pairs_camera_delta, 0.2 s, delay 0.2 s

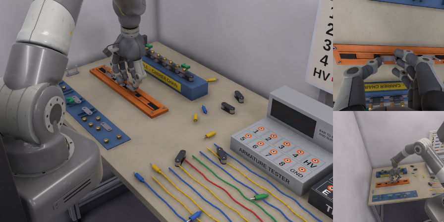R -124 -111 1434, -4 79 61, -61 -50 61, 39, tips 0 -29 175, 30 22 176, 0 33 179, -30 22 176. Camera 1557, -3 -83 -55

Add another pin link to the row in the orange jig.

position x=-1 y=+2 z=+0 rotation rx=+0.8 ry=-0.7 rz=-0.1 grip=-14 thumb thumb_x=+0 thumb_y=+8 thumb_z=-2 index index_x=+0 index_y=+0 index_z=+0 middle middle_x=+0 middle_y=-13 middle_z=-3 ring ring_x=+0 ring_y=+0 ring_z=+0
